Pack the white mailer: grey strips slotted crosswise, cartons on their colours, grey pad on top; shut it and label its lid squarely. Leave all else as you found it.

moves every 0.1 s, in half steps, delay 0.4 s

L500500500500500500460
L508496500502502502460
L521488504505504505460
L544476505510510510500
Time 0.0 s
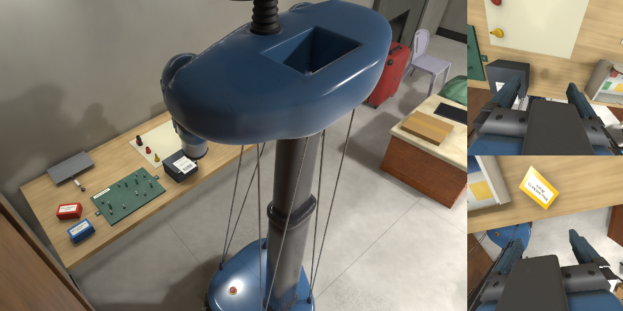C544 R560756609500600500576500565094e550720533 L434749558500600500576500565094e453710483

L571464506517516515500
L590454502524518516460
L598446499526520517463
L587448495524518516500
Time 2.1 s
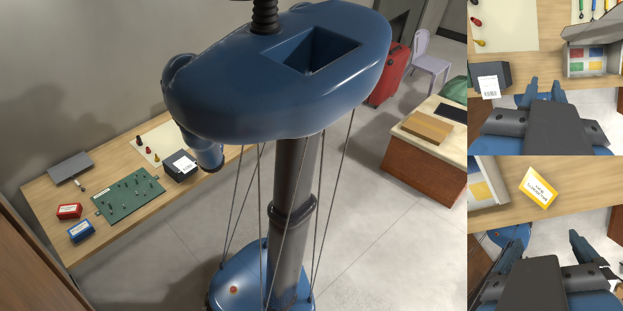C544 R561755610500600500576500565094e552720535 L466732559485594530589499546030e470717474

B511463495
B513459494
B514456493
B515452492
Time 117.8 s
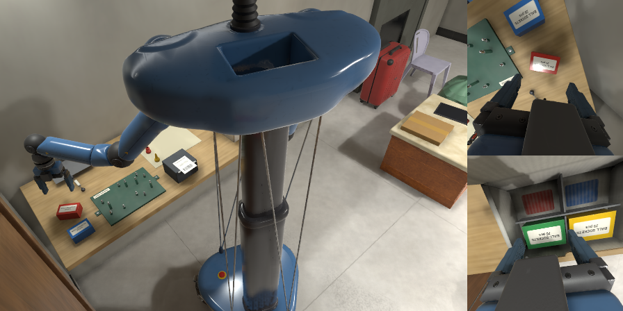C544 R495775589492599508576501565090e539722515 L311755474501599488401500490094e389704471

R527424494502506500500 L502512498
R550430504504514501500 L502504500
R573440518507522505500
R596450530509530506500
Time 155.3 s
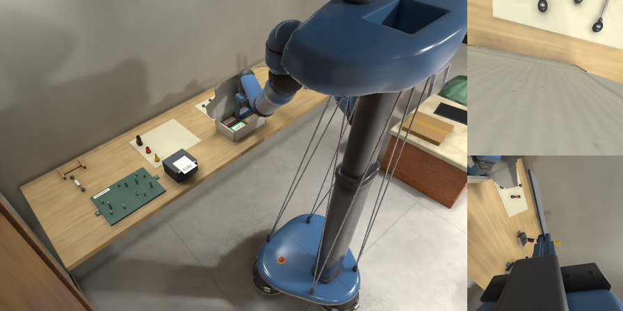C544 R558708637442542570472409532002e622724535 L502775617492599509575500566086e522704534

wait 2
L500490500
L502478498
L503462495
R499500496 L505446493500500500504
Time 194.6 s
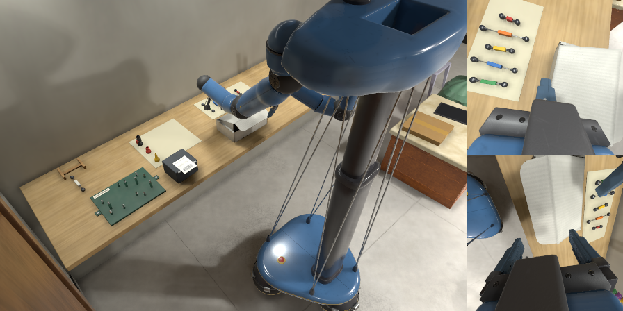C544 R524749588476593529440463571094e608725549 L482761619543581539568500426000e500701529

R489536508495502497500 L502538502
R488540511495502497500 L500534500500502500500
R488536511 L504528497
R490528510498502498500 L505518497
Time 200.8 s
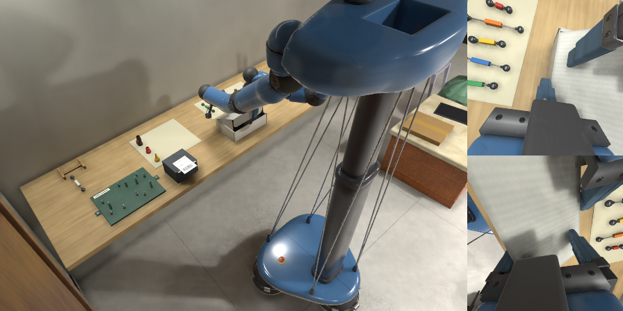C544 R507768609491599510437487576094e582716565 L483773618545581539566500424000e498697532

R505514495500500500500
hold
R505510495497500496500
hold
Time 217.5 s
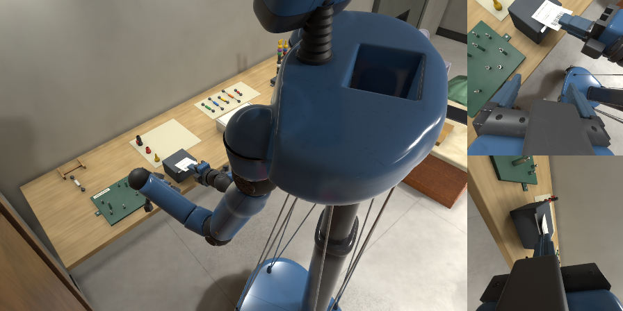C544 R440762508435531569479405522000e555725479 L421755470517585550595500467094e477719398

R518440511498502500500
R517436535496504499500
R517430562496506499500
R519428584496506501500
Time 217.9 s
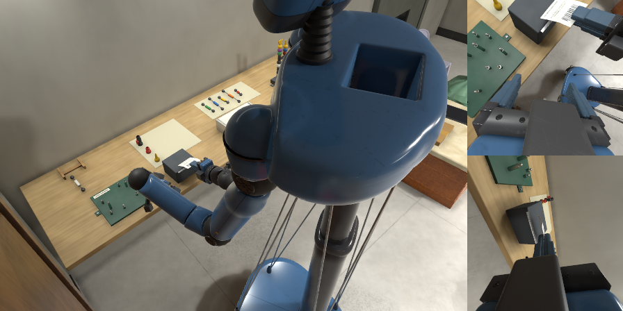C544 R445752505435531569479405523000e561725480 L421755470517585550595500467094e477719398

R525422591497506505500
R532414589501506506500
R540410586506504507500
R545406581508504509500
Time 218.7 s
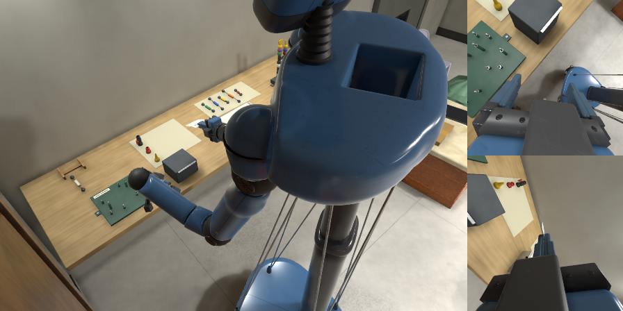C544 R457718536438529573485404525000e567723473 L421755470517585550595500467094e477719398

R536508568502506489500
R529552574494506481500
R528582578487504478500
R528598580483502477500
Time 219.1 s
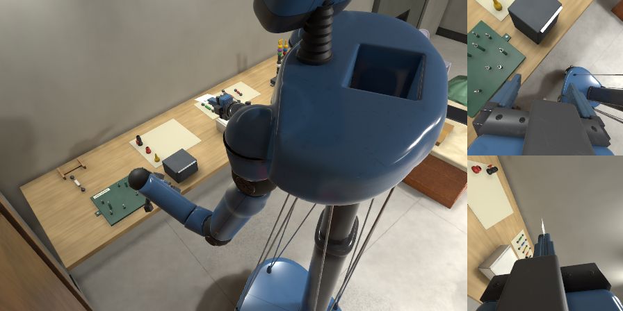C544 R468702551440521577489402518000e566723468 L421755470517585550595500467094e477719398

R537600580482500479500
R546596578482500481500
R554590577481498486500
R560584574482496489500
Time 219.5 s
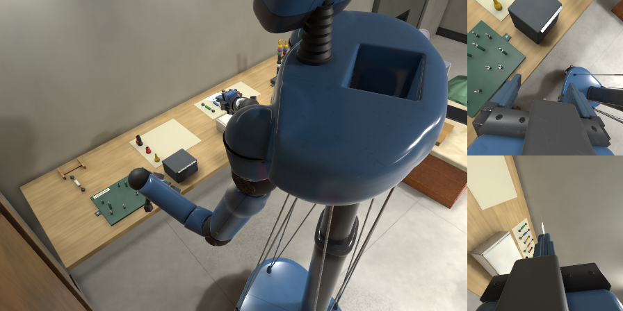C544 R475718568446536576475407526000e558724469 L421755470517585550595500467094e477719398

R568576572484496493500
R573566567487498496500
R564550552490498500500
R548534537495498503500
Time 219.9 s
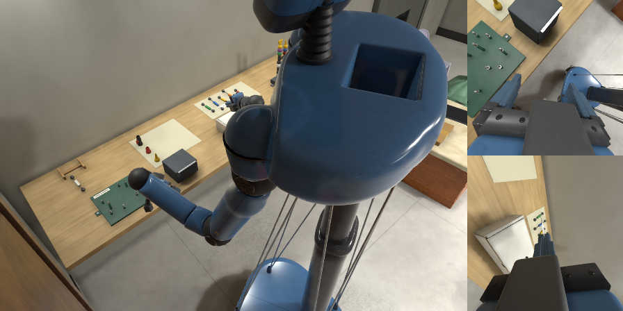C544 R486738585449552569464415538000e551725475 L421755470517585550595500467094e477719398

R531518522
R514508509498500500500
hold
R500500500
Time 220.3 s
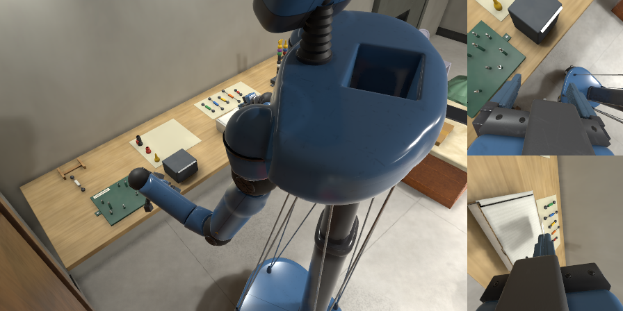C544 R500750598447557563463418543000e549725483 L421755470517585550595500467094e477719398

hold
hold
hold
R502506500
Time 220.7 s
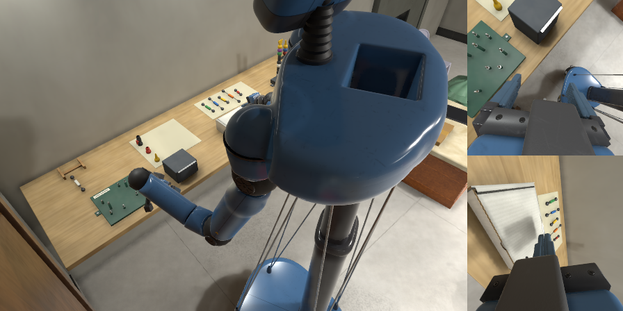C544 R501751599447557563463418544000e548725484 L421755470517585550595500467094e477719398

R502514498
R502528498
R502540498
R502546500
R502546500
R502538500
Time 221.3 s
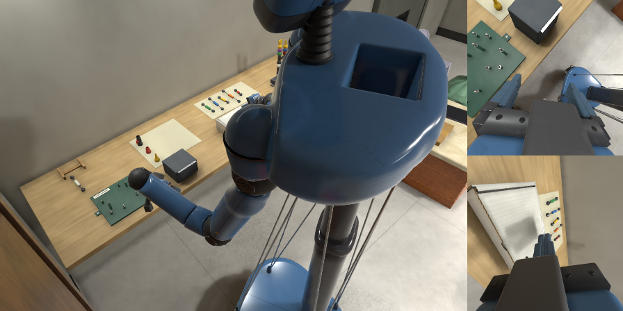C544 R502754599447557563463418544000e549725484 L421755470517585550595500467094e477719398

R502530498
R502522498500500498500
R502514498
R502508498
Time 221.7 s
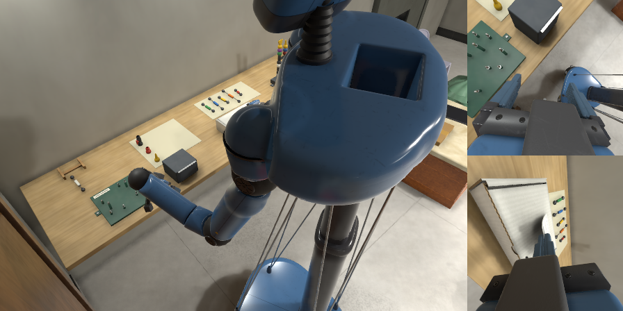C544 R502764599447557563463418544000e549725483 L421755470517585550595500467094e477719398

R502506498500500500510
R502502498500500500508
hold
hold
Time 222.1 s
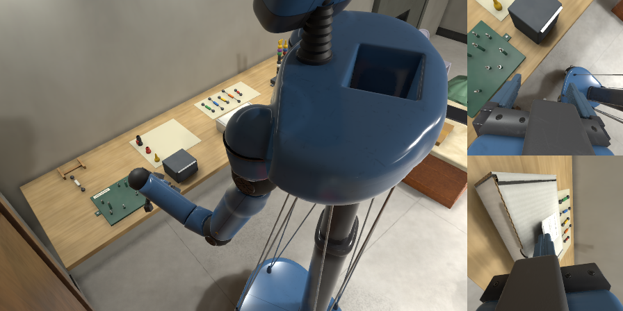C544 R502768598447558563463418544000e549725483 L421755470517585550595500467094e477719398

R500500500
hold
hold
R502498498
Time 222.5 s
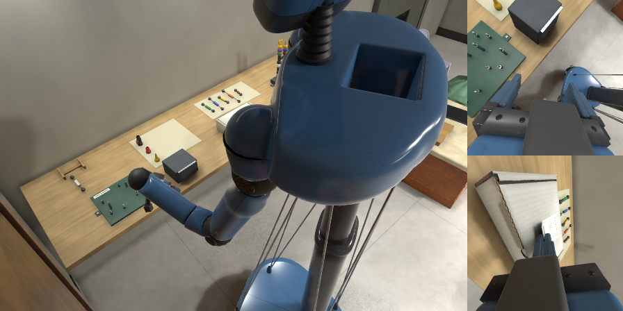C544 R502768598447557563463418544006e549725483 L421755470517585550595500467094e477719398

R503496495
R508492490
R515488483
R520488476
R522490475
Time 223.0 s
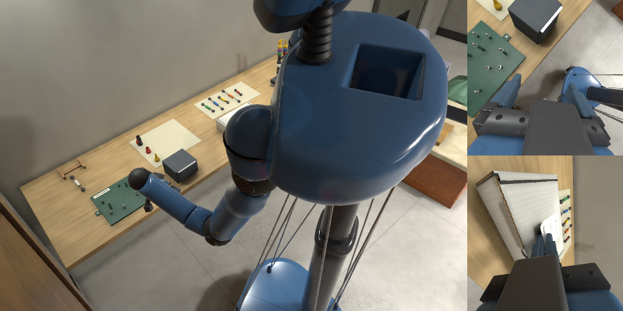C544 R502768598447557563463418544007e549725483 L421755470517585550595500467094e477719398

R518492480
R511494485
hold
R502500500
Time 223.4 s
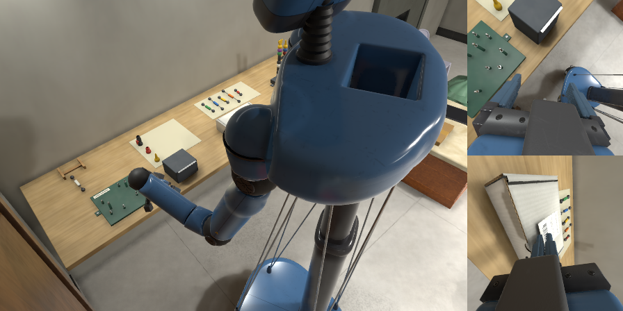C544 R506766594447557563463418544007e550725477 L421755470517585550595500467094e477719398

hold
hold
hold
R500496500495500497493
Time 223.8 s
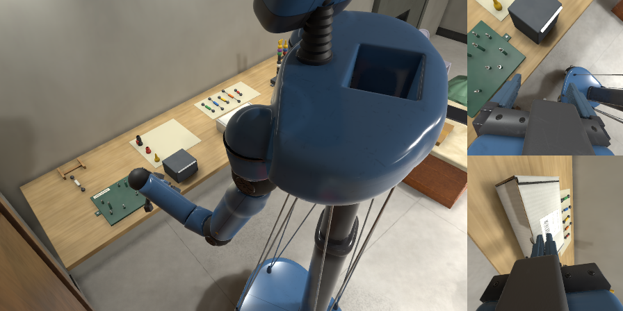C544 R508765591447557563463418544007e550725475 L421755470517585550595500467094e477719398

R498494500490500492500
R496490503482500483500
R496486503473500477500
R495486505466500472500
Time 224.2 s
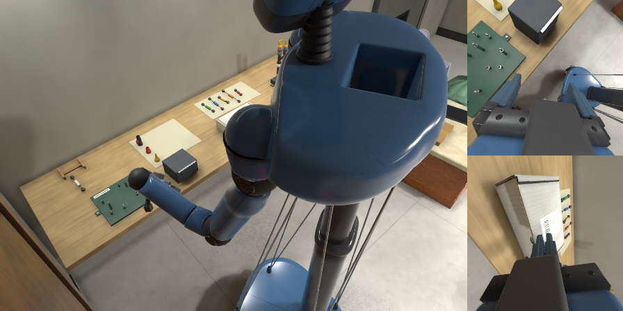C544 R508765591448559562462419545007e550725476 L421755470517585550595500467094e477719398

R494490509463500469500
R490498512461500467500
R489506515458500466500
R489510515460500465500
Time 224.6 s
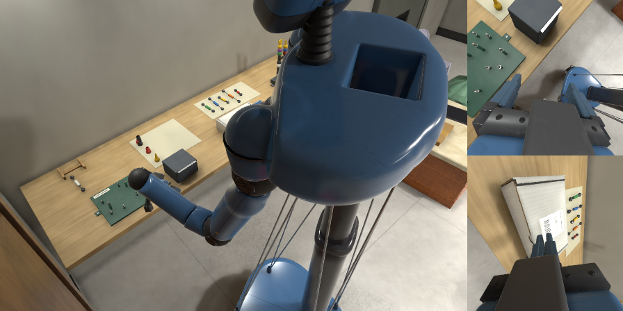C544 R507762592459577549451436559004e548725485 L421755470517585550595500467094e477719398

R486510513463500469500
R488512511466500474500
R494514509473500479500
R497518505483500485500
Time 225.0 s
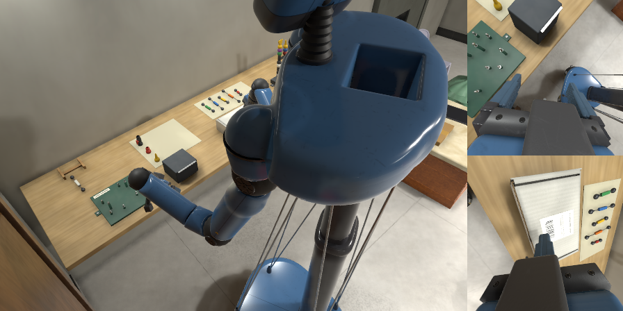C544 R505763595482596523439470573000e540720506 L421755470517585550595500467094e477719398

R498522502492500491500
R500524500
R500520500
R500514498
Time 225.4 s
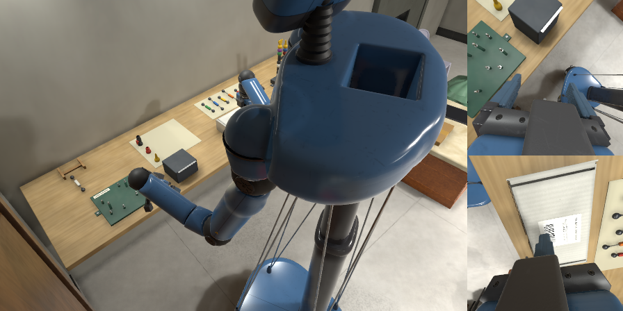C544 R503767597498600503436496577000e533713521 L421755470517585550595500467094e477719398

R500508500
R500502500
R500498500498500500500
R498492500
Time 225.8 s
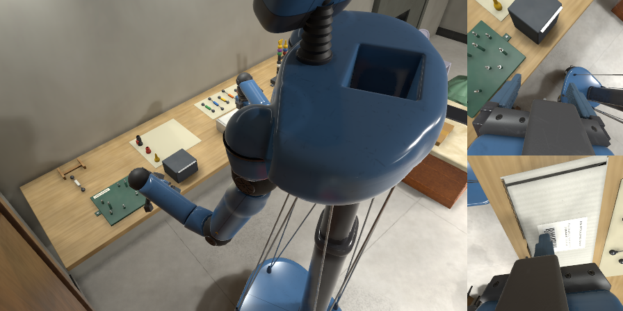C544 R503771597499600502436498577000e533712522 L421755470517585550595500467094e477719398

R495486505
R490486512
R483488518
R480496522
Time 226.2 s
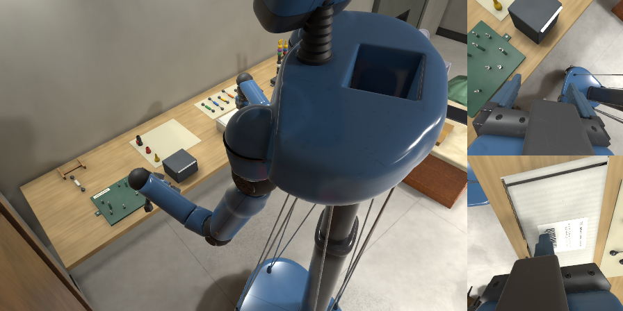C544 R503771597499600501436499577000e532712522 L421755470517585550595500467094e477719398

R482506522
R489512515
R495512507
R500510500
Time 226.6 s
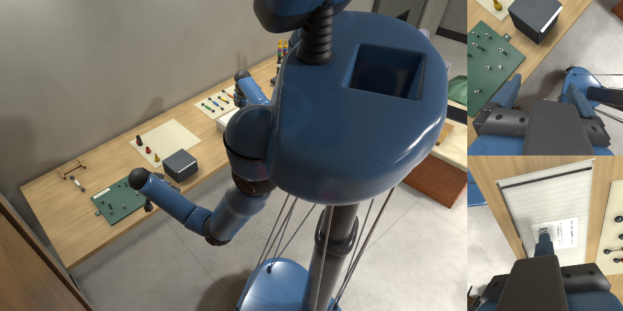C544 R499769601499600501436499577000e530709526 L421755470517585550595500467094e477719398

R502506500
R502502500
R502500500
R500494502
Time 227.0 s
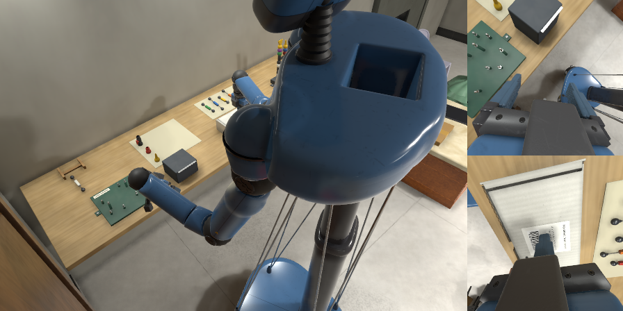C544 R498771603499600501436499577000e529707529 L421755470517585550595500467094e477719398

R497488505
R490484512
R483488518
R480496520
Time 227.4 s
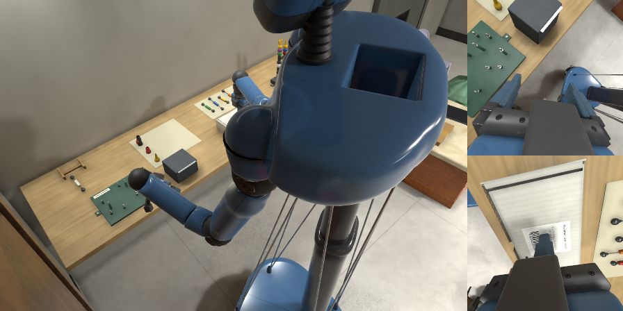C544 R498771603499600501436498577000e529707528 L421755470517585550595500467094e477719398

R482506520
R489512515
R495512507
R498508502
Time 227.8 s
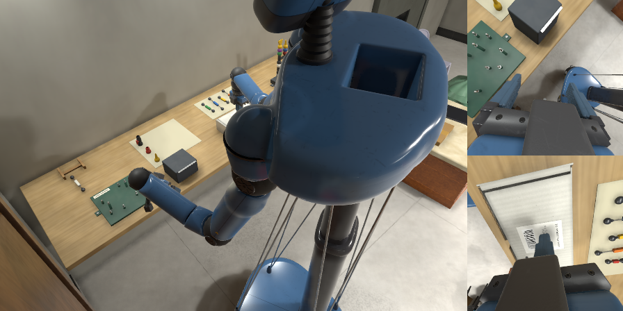C544 R495769607499600501436498577000e526703533 L421755470517585550595500467094e477719398

R500506500
hold
hold
hold
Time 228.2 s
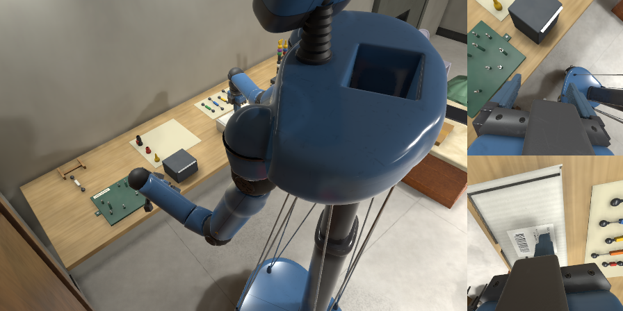C544 R493771609499600501436499577000e525700535 L421755470517585550595500467094e477719398

R500498498
R500488500500500500540
R500462502500500500540
R500436502500500500540
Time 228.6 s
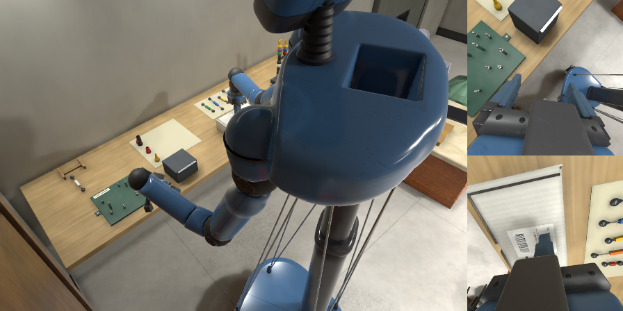C544 R493771609499600501436498577000e525700536 L421755470517585550595500467094e477719398

R500412500500500500540
R500398500500500500540
R502406498500500500540
R502424498500500500540
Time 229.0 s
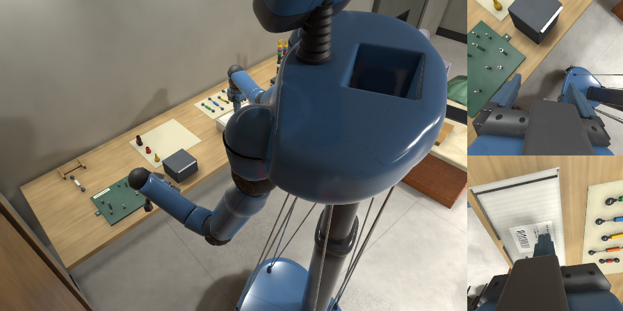C544 R493763609499600501436498577015e525701535 L421755470517585550595500467094e477719398

R502454498500500500536
R500478500
hold
R500498500
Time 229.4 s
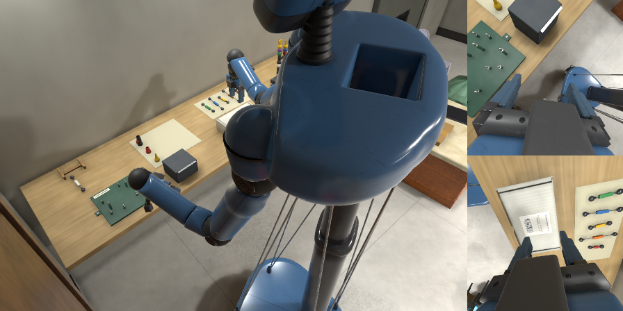C544 R493743609499600502436498577072e525700536 L421755470517585550595500467094e477719398

hold
hold
hold
hold
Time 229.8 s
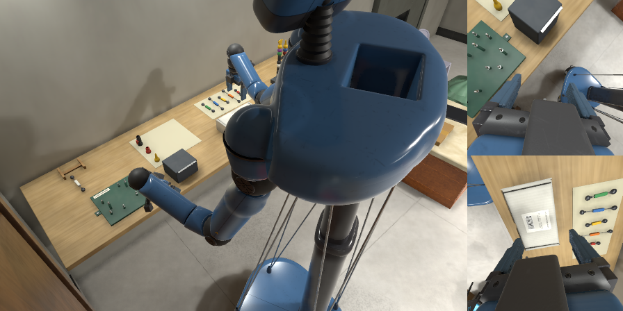C544 R493740609499600502436498577094e525700536 L421755470517585550595500467094e477719398

hold
hold
hold
hold
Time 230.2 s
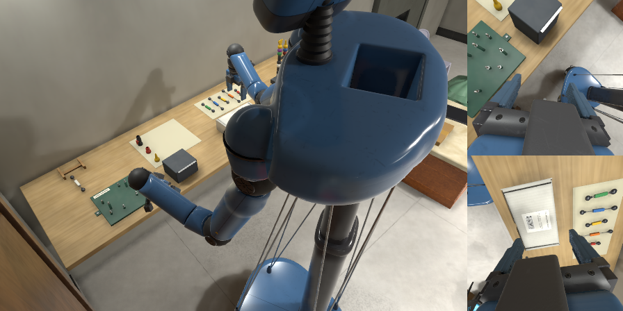C544 R493740609499600502436498577094e525700536 L421755470517585550595500467094e477719398

hold
hold
hold
hold
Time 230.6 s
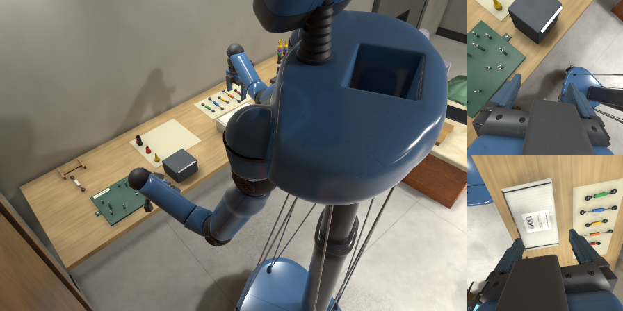C544 R493740609499600502436498577094e525700536 L421755470517585550595500467094e477719398

done
